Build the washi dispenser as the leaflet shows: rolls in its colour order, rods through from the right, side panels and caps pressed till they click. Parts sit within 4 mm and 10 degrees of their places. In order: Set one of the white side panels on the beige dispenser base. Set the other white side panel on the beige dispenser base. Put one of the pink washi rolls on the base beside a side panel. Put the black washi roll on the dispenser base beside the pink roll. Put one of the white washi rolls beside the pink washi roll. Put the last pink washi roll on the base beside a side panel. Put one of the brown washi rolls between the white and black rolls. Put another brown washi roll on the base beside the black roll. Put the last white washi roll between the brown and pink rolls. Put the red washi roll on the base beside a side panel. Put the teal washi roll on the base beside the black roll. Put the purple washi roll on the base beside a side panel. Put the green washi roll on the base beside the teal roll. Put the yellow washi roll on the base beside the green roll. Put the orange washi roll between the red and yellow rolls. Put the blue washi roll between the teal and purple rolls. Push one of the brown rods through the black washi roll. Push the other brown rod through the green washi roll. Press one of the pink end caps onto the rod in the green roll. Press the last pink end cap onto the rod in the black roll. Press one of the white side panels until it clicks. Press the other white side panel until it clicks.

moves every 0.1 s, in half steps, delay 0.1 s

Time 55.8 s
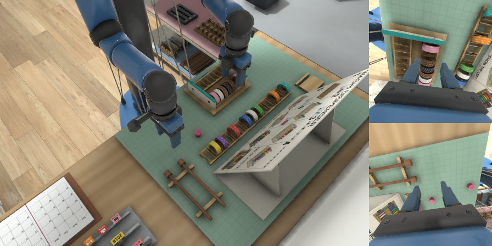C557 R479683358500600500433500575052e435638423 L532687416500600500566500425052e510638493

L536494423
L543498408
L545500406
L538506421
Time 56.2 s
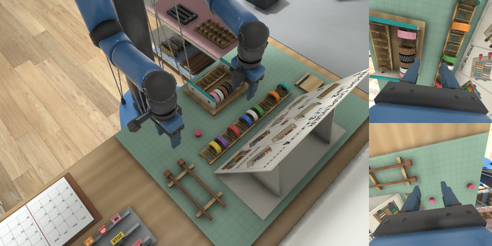C557 R479683358500600500433500575052e435638423 L541686396500600501566501425052e517629472

L528514442
L517532465
L509542481
L503530492
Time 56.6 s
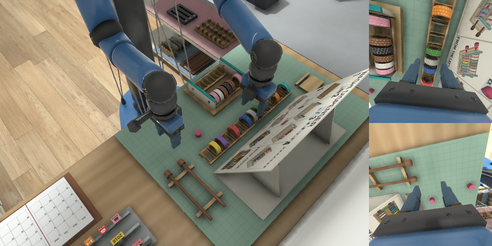C557 R479683358500600500433500575052e435638423 L546692387500600501566501425052e521622462

hold
L500500500
hold
L498502502
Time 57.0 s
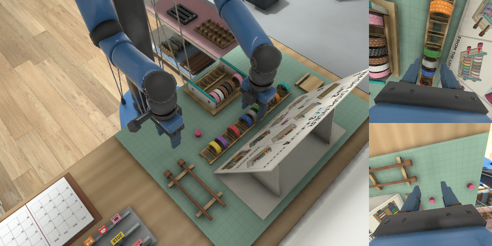C557 R479683358500600500433500575052e435638423 L546693387500600500566500425052e521622461

L498514500
L500526500
L500530500
L500528500
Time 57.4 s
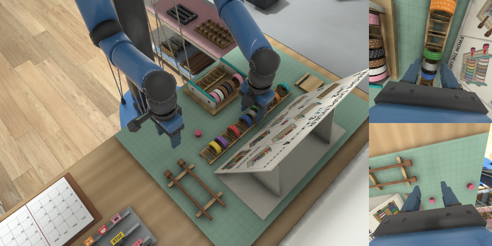C557 R479683358500600500433500575052e435638423 L546697387500600500566500425052e521621461

L500518502
hold
hold
L498498500498498500487
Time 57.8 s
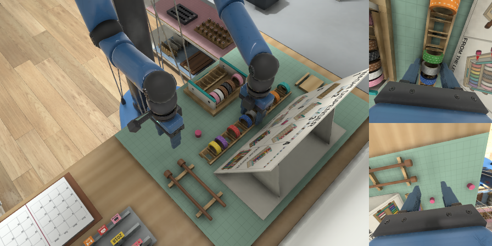C557 R479683358500600500433500575052e435638423 L546700387500600500566500425052e522620460

hold
L500500500500500500500
hold
hold
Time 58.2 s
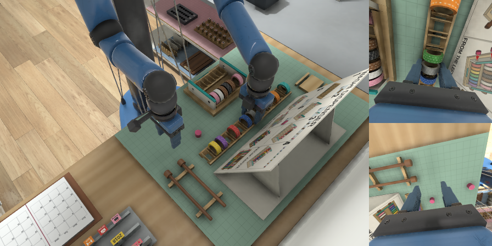C557 R479683358500600500433500575052e435638423 L546700387500600500567500426043e521621460

hold
R502500502 L500494500
R519498507 L500466500
R539498511 L500436502
R563500517 L498426506
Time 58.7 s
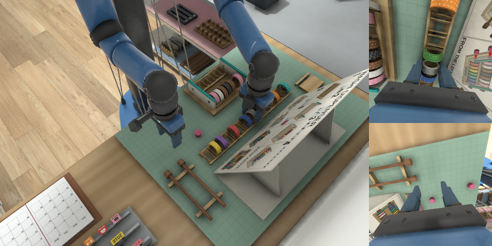C557 R481683358500600500434500575052e436638423 L546697387500600500567500426042e521621461

R582504524 L495430514
R590504525 L490448529
R592504527500500500500 L485466543
R592502525 L479482566
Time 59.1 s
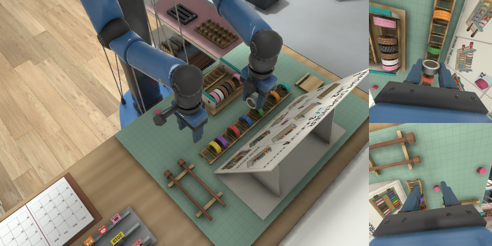C557 R500684363500600500434500575052e446635420 L544682391500600499567499426042e518627469

R590502525 L472494584
R588502525 L467500595
R582504526 L467502593
R568512519 L472504578
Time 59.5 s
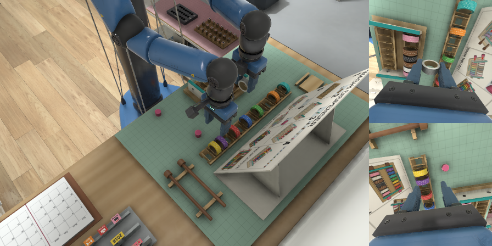C557 R520685369500600500434500575052e458630417 L538680409500600499567499426042e512636487

R549522512 L481508560
R529534506 L489522535
R514540503 L493530517
R504528502 L496522506
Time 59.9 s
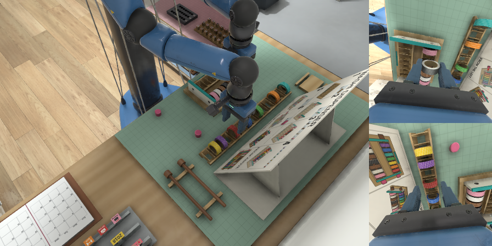C557 R529691372500600500434500575052e463627416 L534684420500600500567500426042e510638496

hold
hold
hold
hold
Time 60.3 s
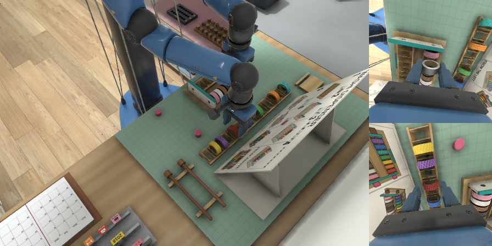C557 R530693372500600500434500575052e463627416 L534686421500600500567500426042e509638496

R498514498 L500516500
R498528496 L500532498500500500514
R498532496 L500538500
R498528498 L500536500
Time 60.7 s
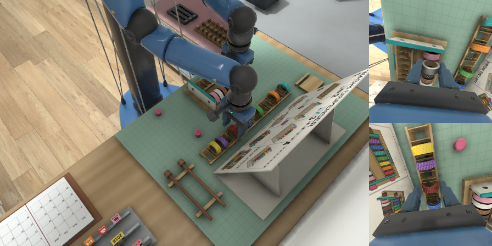C557 R529696371500600500434500575052e463627415 L534689421500600500567500426042e509638496

R498516500 L500530500
L500522500
L498510502500500500486
hold
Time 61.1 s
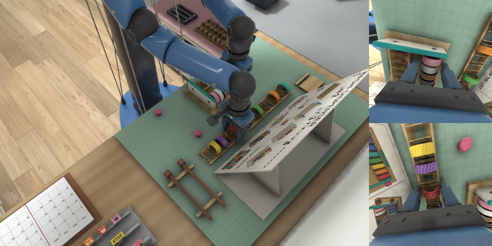C557 R529700371500600500433500575052e464626415 L534696421500600500567500426056e509639497

R498500500500500500487 L500500500500500500496
hold
hold
hold
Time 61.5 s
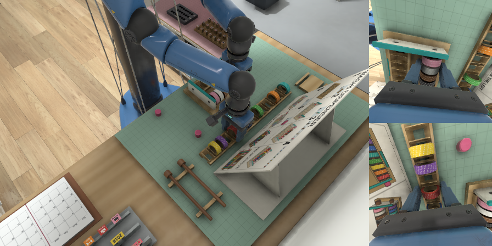C557 R529700371500600500433500575043e464626415 L534696421500600500567500426052e509639496

R500494502 L500494500
R500468502 L500470500
R500438500 L502446500
R500426504 L512448499
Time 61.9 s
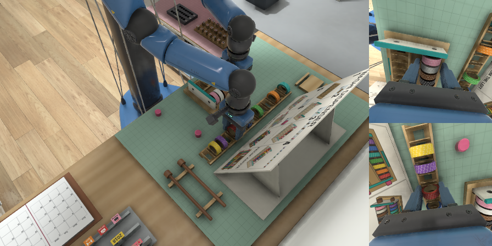C557 R529695371500600500434500575042e462627416 L534692420500600500567500426052e509638496

R499430512 L528464498
R498448528500500502500 L554482494
R497466544 L579494490
R497482564 L597500489
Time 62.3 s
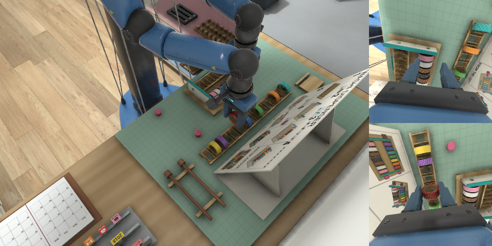C557 R529682375500600499434501575042e461629419 L543685420500600500567500426052e514637492

R494494583 L603500488
R493500595 L604498490
R494500599 L600500490
R494500599 L584506492
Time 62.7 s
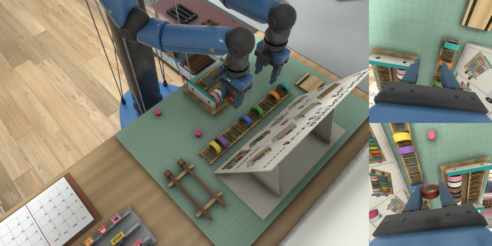C557 R527680394500600499434500575042e455634428 L566685417499600500567500426052e524632483

R491500597 L562516493
R491500597 L538532495
R493500597 L520542496
R493500597 L506530500
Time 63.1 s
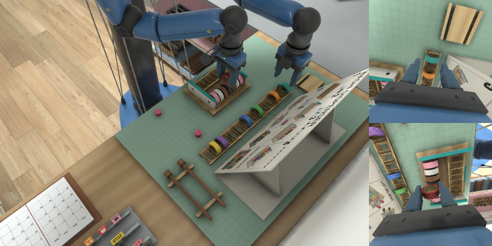C557 R526680413500600499434501575042e450636435 L577690416499600500567501426052e530630480

R493500595
R492504579
R494508559
R499520534
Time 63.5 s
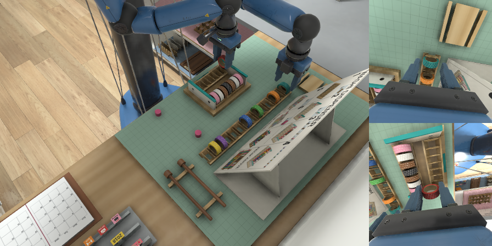C557 R524681433500600499434500575042e446637440 L578693416500600500567500426052e530629479

R499530516
R500522504
R500506500
hold
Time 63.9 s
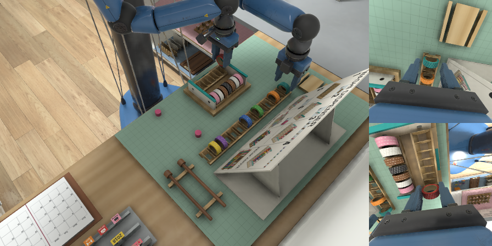C557 R524686438500600500434500575042e445638441 L578693416500600500567500426052e530629479

hold
R500514502 L500512500
R500530502 L502526498
R500538500 L502532498
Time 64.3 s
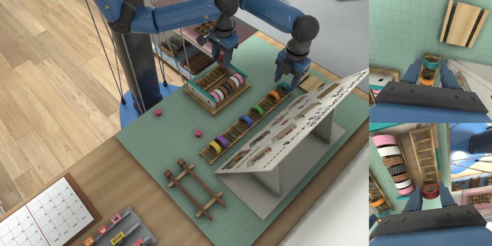C557 R524689438500600500434500575042e445638441 L578696416500600500567500426052e530629479

R500538500 L500528500
R500530500 L498518502
R498520500
R498510500
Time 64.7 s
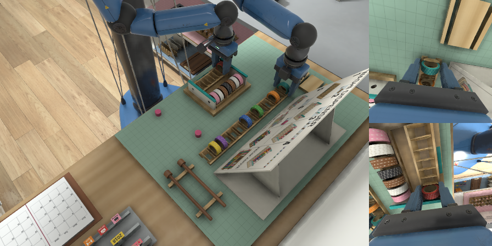C557 R524696438500600500434500575042e444638441 L578700416500600500567500426052e531629478

L500498500
hold
R500500500500500500514 L500500500500500500487
R500500500500500500510 L500500500
hold
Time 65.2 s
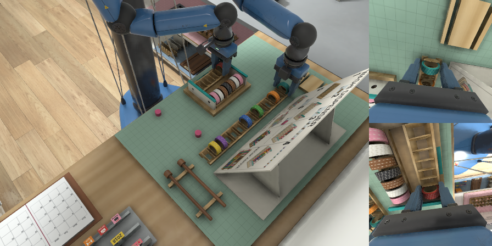C557 R524696438500600500434500575042e444638441 L578700416500600500567500426052e531629478

hold
R500494500 L500494500
R500470500 L500466500
R500448498 L498436500500500500496
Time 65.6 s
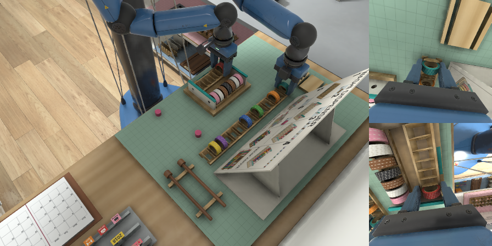C557 R524696438500600500434500575052e444638441 L578700416500600500567500426042e531629478

R499450490 L494426502
R498464476 L486430503
R496480450 L470446504
R494492426 L452466506
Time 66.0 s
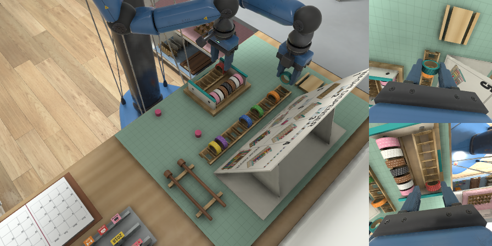C557 R524686435500600500434500575052e445638441 L577685416500600499567499426042e529630480

R493498408 L431484509
R492500400 L415494513
R492500398 L405498513
R490498400 L401500516
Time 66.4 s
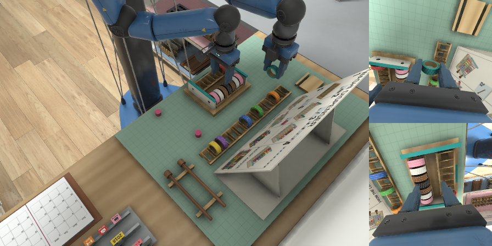C557 R522685413500600500434500575052e447637434 L560680418500600500567500426042e519635487

R492498398 L399500516
R492500398 L399500516
R492500398 L401502514
R492500398 L401502514
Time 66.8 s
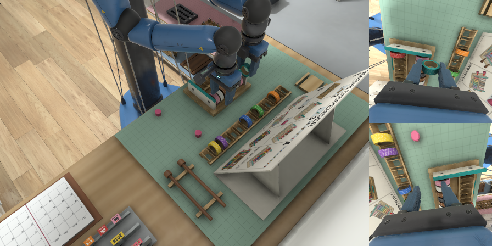C557 R521685394500600500433500575052e450635429 L541680421501600500567499426042e512638494

R494498398 L401500516
R493500404 L403500515
R494506420 L419504512
R496516442 L438508509
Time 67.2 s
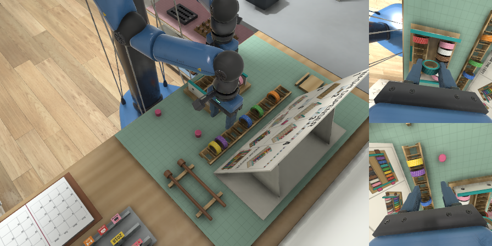C557 R519685371500600500433500575052e455631419 L519680424501600500567500426042e506639501

R497532466 L462520505
R499542482 L482528501
R500528494 L494522500
R500508498
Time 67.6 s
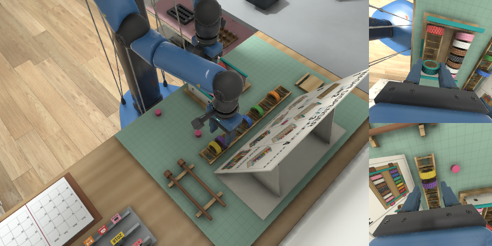C557 R519693362499600500433500575052e458629413 L510685425500600500567500426042e504640504

hold
hold
R502514502 L500516500
R502528504 L500532500500502500500
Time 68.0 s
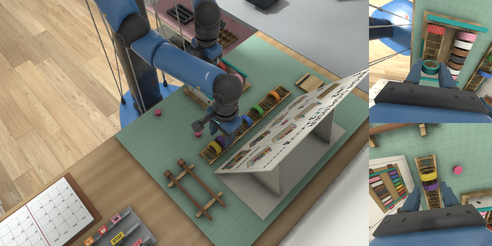C557 R519693362500600500434500575052e457629413 L510686425500600500567500426042e504640504

R504532502 L500538502
R504528502 L500536502
R502516502 L500530500
L500520500
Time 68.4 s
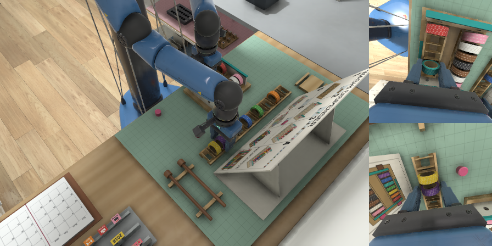C557 R519700363499600500434500575052e459628413 L510694426500600500566500425042e504640505

R498500500 L500510500
hold
R500500500
R502498500500500500487 L500500500500500500515
L500500500500500500510
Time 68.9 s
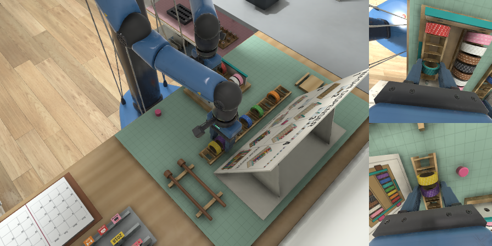C557 R519700362500600500434500575052e458628413 L510696426500600500566500425042e504640505

hold
hold
R498500500
hold
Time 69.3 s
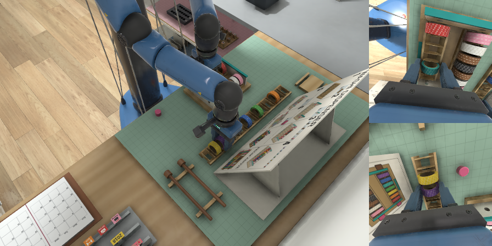C557 R519700362500600500434500575042e459628413 L510696425500600500566500425052e504640505

R500500500500500500496 L500494500
L500470500
R500494502 L502448500
R500466502 L508450493
